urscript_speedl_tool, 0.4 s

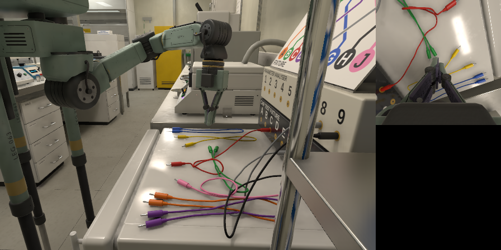R 65 214 659, -5 99 -10, -90 0 45, 0. Base. Camera 309, 0 33 94, 100 0 0

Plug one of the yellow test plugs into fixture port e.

speedl(in_tool([0.016, 0.044, 0.009, -0.04, 0.08, 0.34]), a=5)
rq_move(213)
set_base([0.000, 0.000, 0.000])
